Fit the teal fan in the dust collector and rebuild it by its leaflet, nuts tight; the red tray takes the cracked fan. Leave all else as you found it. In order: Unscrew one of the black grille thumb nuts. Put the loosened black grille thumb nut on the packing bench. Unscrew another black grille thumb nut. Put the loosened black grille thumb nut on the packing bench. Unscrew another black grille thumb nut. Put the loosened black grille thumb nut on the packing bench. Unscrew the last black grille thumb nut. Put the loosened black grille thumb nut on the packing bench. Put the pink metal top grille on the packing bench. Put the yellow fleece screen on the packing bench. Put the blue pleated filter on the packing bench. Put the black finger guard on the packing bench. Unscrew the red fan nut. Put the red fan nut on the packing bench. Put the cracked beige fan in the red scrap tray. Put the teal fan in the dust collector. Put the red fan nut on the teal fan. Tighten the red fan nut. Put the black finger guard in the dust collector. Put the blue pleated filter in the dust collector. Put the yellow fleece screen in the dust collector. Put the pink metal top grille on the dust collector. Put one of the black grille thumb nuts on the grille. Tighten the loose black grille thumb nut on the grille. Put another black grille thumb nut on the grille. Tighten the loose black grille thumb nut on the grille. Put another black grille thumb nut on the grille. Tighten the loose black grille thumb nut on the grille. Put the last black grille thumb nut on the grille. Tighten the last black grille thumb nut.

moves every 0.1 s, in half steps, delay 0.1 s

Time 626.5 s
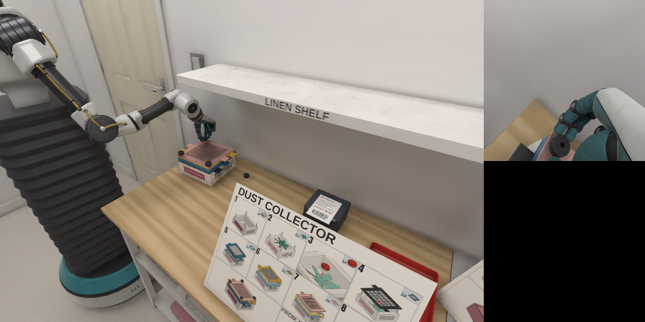C534 R458633503500600499540501592024t515527624i524566625m506566625r491541566l479540559e381590440

R496496500502538501500
R496498500500578500500t500503500i500501500
R494498500500600500500t501504499i499497499m500496499
R497496501498608499500t501513496i499492497m500492497r499500497l500500498
R499496502499612497500t502520493i498487496m500488496
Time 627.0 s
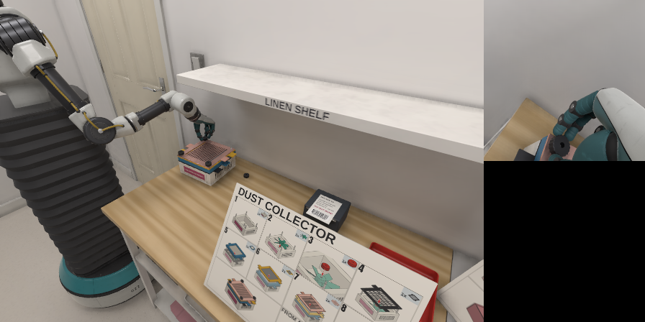C534 R457633503499600500569500572021t515531624i524565626m506568625r491541566l479540559e375594443

R499498502498614499500t502520493i498487496l500500497
R497496501498616499500t502520492i498487496m499489496r500500497
R497496501498618499500l501501498
R497496501496598499500t501511496i498493498m500494498r500500499l500500499
R498496499496556499500t500501500i499499500m501499500r500500501l500500501
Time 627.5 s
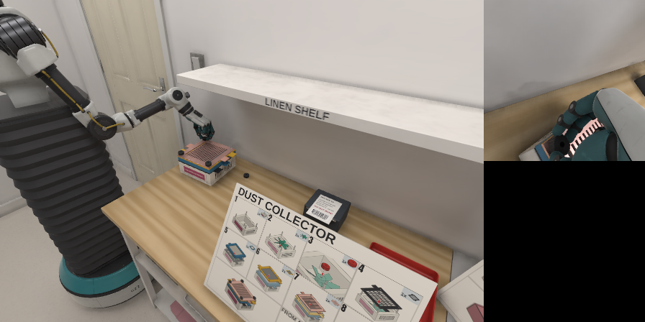C534 R457633504499600501598501480016t515533623i525563625m506565624r490540562l479540556e366597465

R496496499498498499500t500498500i500502500m501502500r500500502
R495496496500436500500t500496500i500504500m500504500
R497496497500398500500
R499496497500384500500
R498496499502382501500m500499500
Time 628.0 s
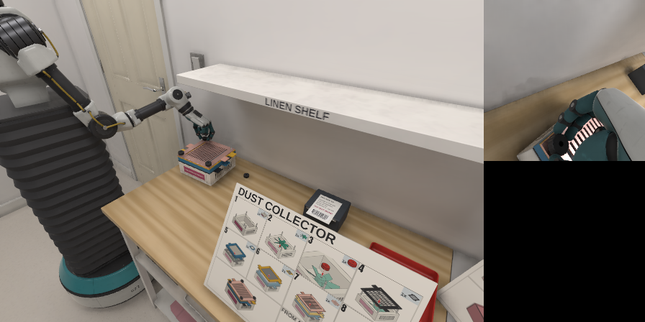C534 R457633503500600500599500484023t515530623i525567625m507568625r490540563l478540557e366598462

R499496502502386501500m500499500
R499494502503388499500t500501501m500496500r500500503l500499503
R499494502503390499500m500496500
R500494500502396501500
R499492502504428501500t500503501m500501500
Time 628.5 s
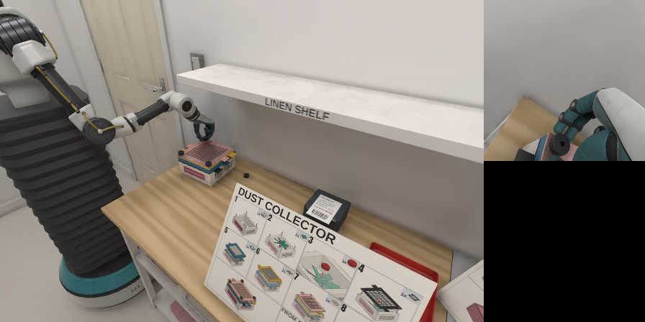C534 R458633503500600499558501581023t515529624i524568625m506567625r490540566l478539559e377593441

Rt500503499i499498499m500498499r500500499l501500500
R495496502502522501500t501511497i499494499m500495498r500500497l501501498
R495496502500568500500t502515495i499491498m499492497
R495496502500596500500t501512496i499494499m500494498r500500497l501500497
R497496503501608498500t503513496i499494499m500493498r500500497l501500497
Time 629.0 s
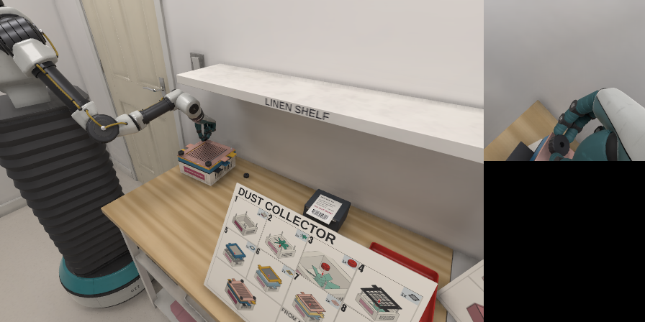C534 R458633503500600499550501587018t514532623i524565625m506565624r490540564l479540558e379592440

R497496503501612498500t503515495i499492498m500491497
R497496503499616497500t503518493i499491497m499490496r500500497l500500498
R499496504498618499500t503519493i498490497m499489496r500500497l500500498
R499496504498620499500l500500498
R499494504498610499500t502515495i499492498m500492497
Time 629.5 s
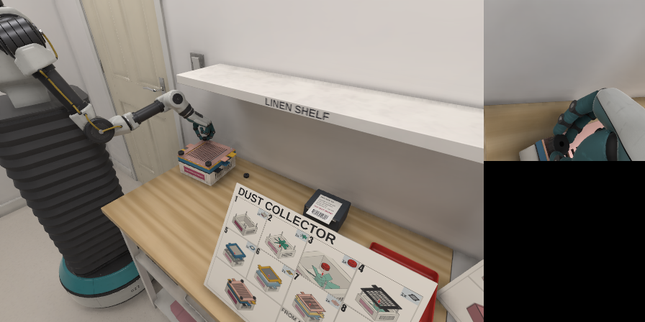C534 R457633503499600501600501508016t515533623i524565625m506564624r490540560l479540555e366598458

R497494503496570499500t500505499i500498500m500498500r500500501l500500501
R497494501498518499500t500499500i501501500m500502500
R498496499500454500500t500497500i500504500m500504500
R497496497500406500500t501497500
R497496497500384500500i500503500
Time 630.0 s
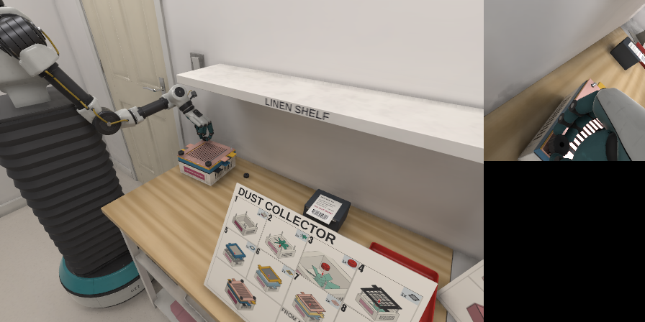C534 R458633504499600500595501469020t515531624i524566625m506567625r490540560l478540555e367597468

R499494497501384498500t500497500i500501500r500500501
R500494500503386499500t500496500r500500502l500500502
R500496500502386501500t500501501i499497501m500497501r500500506l500499505
R499496502502390501500i500496501m500496501
R500496500502394501500i500495500m500496500
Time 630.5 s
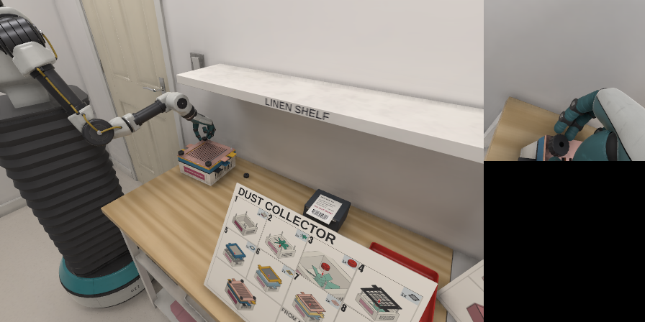C534 R458633503500600499576501564026t515527624i524569625m506568625r490540563l478539557e373596445

R500494500502416501500t500501500i500498499m500499499
R499494502502454501500t501506498i499496498m500497498r500501499l501501499
R496494500502506501500t501514495i499492497m500493497r500500497l501501497
R496494500502558501500t502520493i498490497m500491497
R495494502500590500500r500500497
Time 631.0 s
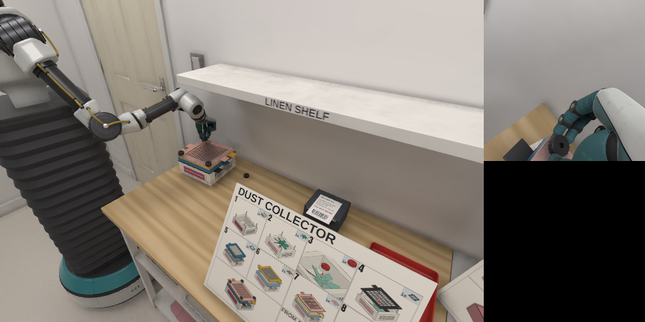C534 R458633503500600499530501595019t515530624i524564625m506565625r490540566l479539559e383589440

R497494503501604498500t503520493i498489497m500490496r500500497l500500498
R497494503499610497500t503521492i498488496m500488495l500500498
R497494503499612497500r500500497l500500498
R497494503498616499500r500500497l501501498
R497494503498618499500l501501498
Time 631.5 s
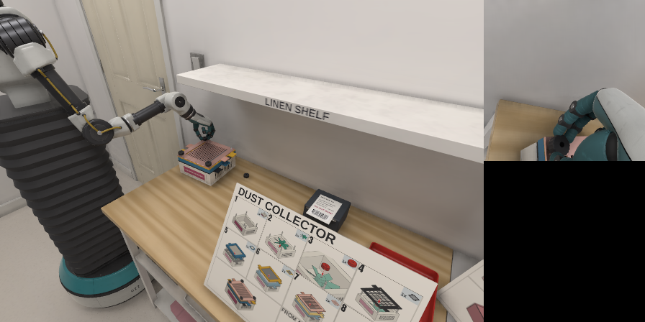C534 R458633503500600500591500542016t514533623i524564625m507565625r491540561l479540555e368598452

R497494503498618499500r500501497l500501498
R497494501498582499500
R497494501498538499500
Rt506521492m499488495r499501499l500501498
hold
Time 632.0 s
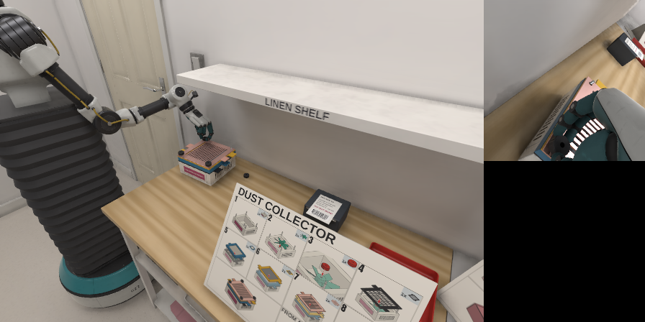C534 R458633504500600501590500457016t513533623i524563625m507565625r491541557l479541552e367596471

hold
R496494499500502500500t503513496i499493498m499493497
R496494499500494500500t500502500i500499500m500499500l500500501
R496494499500454500500t499498500i500502500m500502500
R496496499500408500500t500496500i500504500m501504500
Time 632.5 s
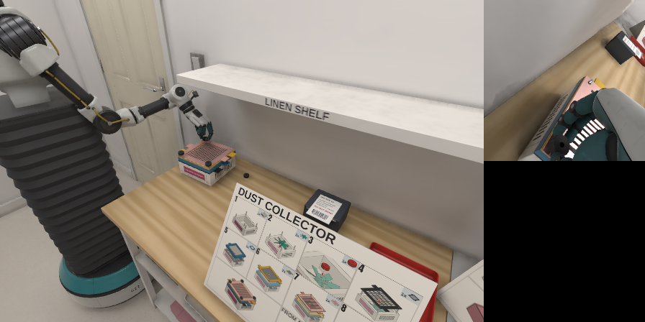C534 R458633504500600500591500458017t514532624i524564625m506565625r490542557l478542551e367596471

R497496497500386500500t500496500i500504500m501504500r501500500
R499496497500382500500
R500496500500386500500t500497500m500501500r500499501l501499501
R500496500502386501500t502501500i500499500m499498500r500499509l501497507
R499496502502390501500t502504500i500496500m499495500l501497508
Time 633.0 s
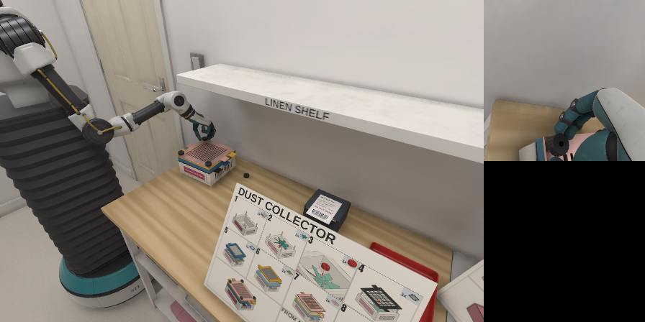C534 R458633503500600499589501546026t513527624i524569625m507569625r491541557l478542552e370597449

R500496500502392501500t501503500
R499494502502412501500t500503500i500496500m500496500
R497494501504452501500t500501500i500499500m500499500
R496496500502502501500t501510497i499495498m500495498r499500498l500501498
R496496500500552500500t502520493i498491497m500492496r499500497l501500497
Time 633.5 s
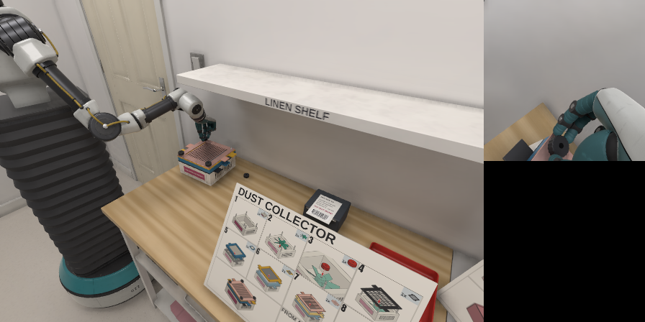C534 R458633503500600499532501595020t515530624i524565625m506565625r491541566l479539560e383589441

R496496500500586500500t502523491i498489496m499489495
R497496503501602498500t503522492r500500497l501500497
R497496503501610498500t505521493m499488495r500500497
R499494502498612499500t507521493i498490497l500500497
R499496502498616499500m500487495r500500497l500500498
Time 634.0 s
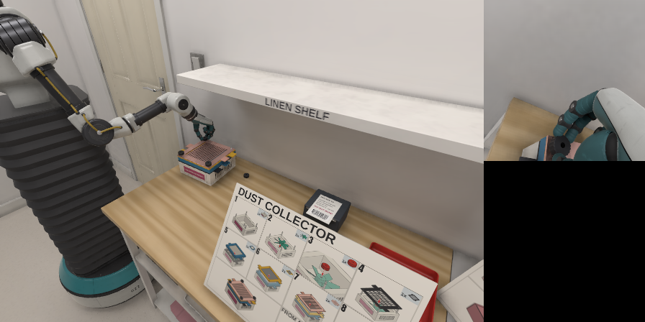C534 R457633503500600501585500553016t511533623i524563624m506565625r490540561l479539556e371597447

R499496502498618499500
R497494501498618499500t510521492r500501497l500501498
R498494499498588499500
R496494499496544499500
Rt512521492m499486494r500501498l500501499
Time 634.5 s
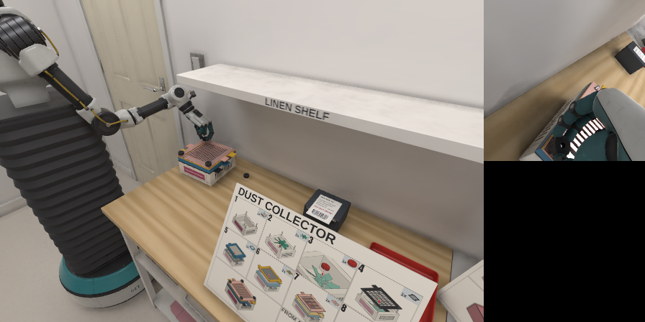C534 R458633504500600501592501462015t510533623i524562624m506566625r490541558l479540553e367596470

hold
Rt513521492r500501499l500501499
hold
hold
Rt509514495i498494498m499491496
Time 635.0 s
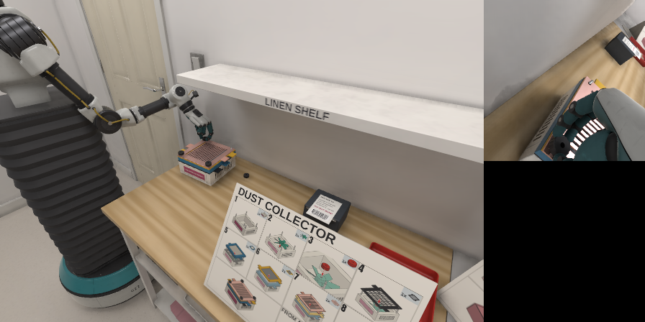C534 R458633504500600500590500457015t510533623i524562624m506566625r490542556l478541551e367596471

Rt502503499i500498499m500498499
Rt500498500i500501500m500501500
Rt500497500i500503500m500503500
Rm500502500
Rt500499500
Rt500497500i500502500m500501500
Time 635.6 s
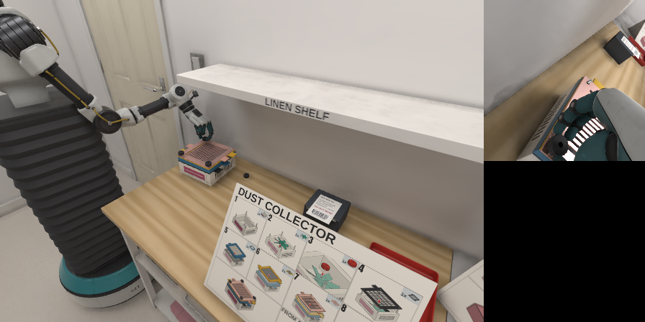C534 R457632503500600500590500456022t510530623i525566625m506568625r490542556l478541551e367595471

hold
Rt501493501i499505500m500503500r500499502l500499502
Rt503494501i499504500m500503500r500497503l500499503
Rt504495501r500499506l501497504
Rr500499504l501499505
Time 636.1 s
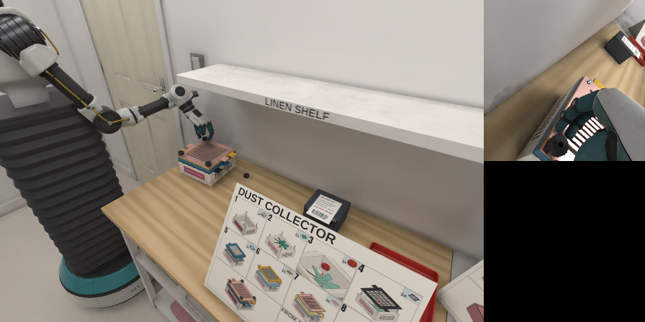C534 R457633503500600500590500456032t512524624i524571625m506571625r490540559l478540553e367595471

R498490499t502496501i500503501m500502500r500500503
R501468498m500502500r500500502l500501503
R512450492497496497500r500500502l500500502
R539448473488488487500r500500502l500500502
R566460449480478479500r500500502
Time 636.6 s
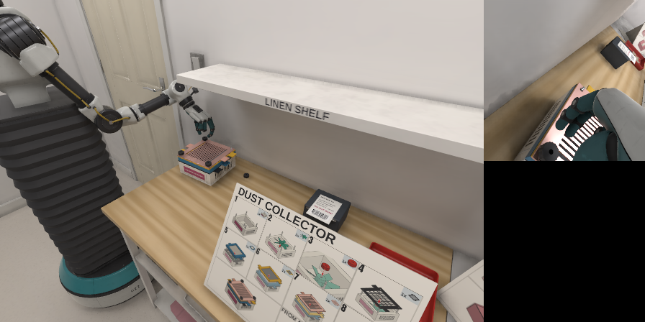C534 R460626502502600498591498458039t515520625i524574626m506574625r490540564l478539558e369595471

R583470434476474475500r500500502
R591476429474472472500
R590482431474472472500
R586484436476474473500
R574484444481478477500
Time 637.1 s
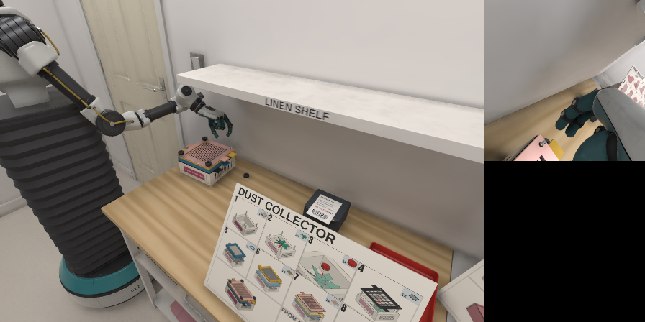C534 R483620485526595480594471483040t515519625i524574626m506574625r490540566l478539559e377593459

R560484453484482481500
R545486464489486485500
R529488475492490488500
R513490488
R501494496499498497500
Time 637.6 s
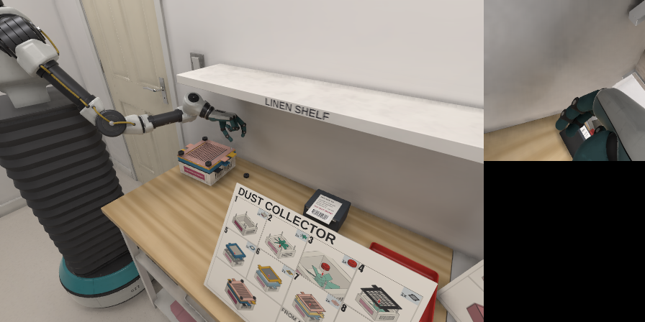C534 R497617475541587474590457500040t515519625i524574626m506574625r490540566l478539560e383590451

hold
hold
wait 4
Re503510497
R497494501e504518495
Re506524496
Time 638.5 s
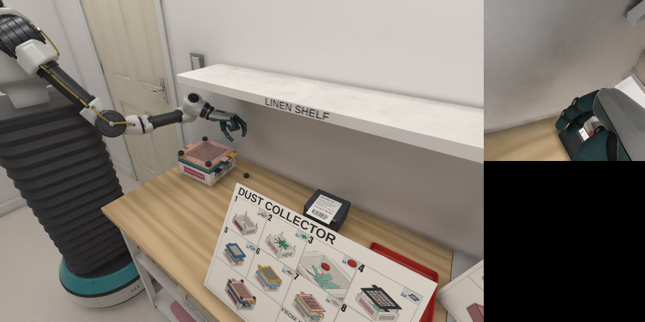C534 R497617475542587474590457500040t515519625i524574626m506574625r490540566l478539560e383590450

Re507524494
Re509526495
Re509530495
Re511534494
R498492499e513536494
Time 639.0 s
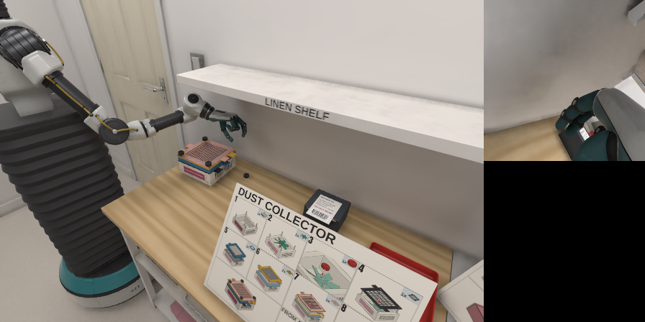C534 R497617475541587474590457500040t515519625i524574626m506574625r490540566l478539560e385597449

Re513538494
Re515536495
Re515536495
Re515536495
Re517536496
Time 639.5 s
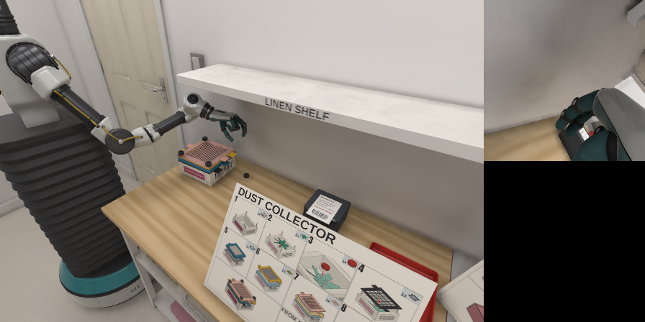C534 R497617474542587474590457500040t515519625i524574626m506574625r490540566l478539560e388607448

Re519536497
Re519536497
Re519534497
Re518532499
R497498501e516526498
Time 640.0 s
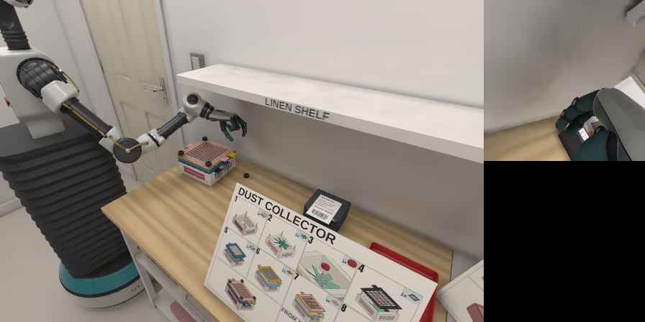C534 R497617475542587474590457500040t515519625i524574626m506574625r490540566l478539560e392617448

Re513522499
Re512518498
Re510516497
hold
R497498501e503506497
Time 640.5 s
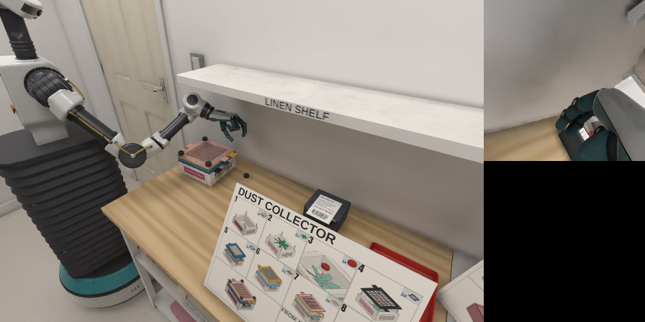C534 R497617475542587474590457500040t515519625i524574626m506574625r490540566l478539560e396622448

hold
hold
hold
hold
hold
R511514489503494508500
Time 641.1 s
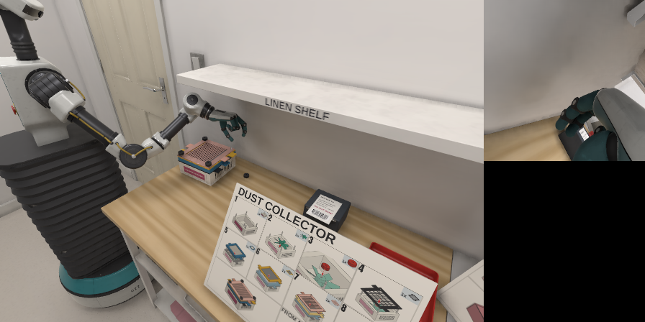C534 R497617475542587474590457500040t515519625i524574626m506574625r490540566l478539560e396623448

R523532479508486518500
R535548467512480529500
R537558463514474536500
R530566463517472539500
R521572463517472539500
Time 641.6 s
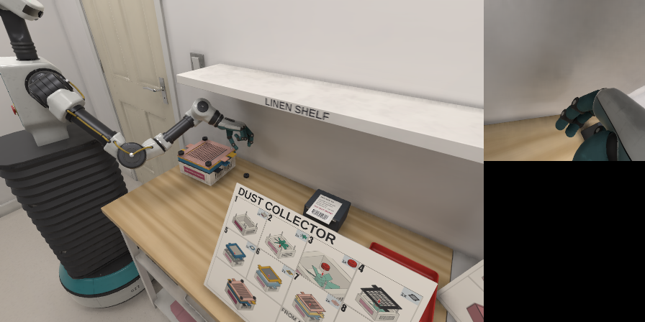C534 R503627469527595485596474510040t515519625i524574626m506574625r490540566l478539560e401617439

R511568468515478532500
R503558471512482524500
R498544478507488516500
R496532483504492510500
R495516491502496505500
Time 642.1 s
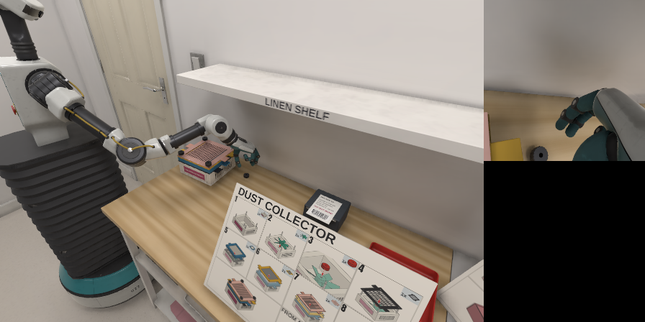C534 R506644462503600499596498526040t515519625i524574626m506574625r490540566l478539560e405610433

hold
hold
hold
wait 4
R498520506t500501500
R499542508502500501500t500503500i500498500m500499500
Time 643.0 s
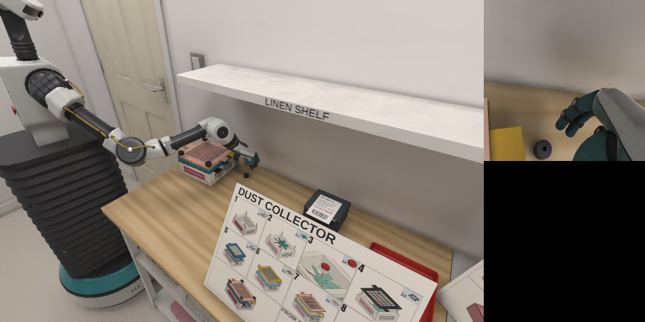C534 R506647461500600500596500528040t515519625i524574626m506574625r490540566l478539560e405610433

R498550506t500502500
R497538501
R496520500
R497504501
hold
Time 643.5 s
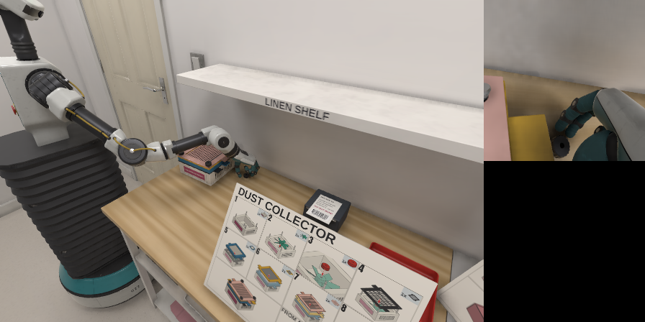C534 R506657462500600501596500528036t515521625i524572626m506573625r490540566l478539560e404612436

Rt500502500i500499500
R496496500t501507498i500496499m500497499
Rt500504500i500496500m500495500
Rt500505499i500497499m500498499
Rt501510498i499495499m500496499r500501498l501500498
Rt500502500i500498500m500499500r500501500l501500500
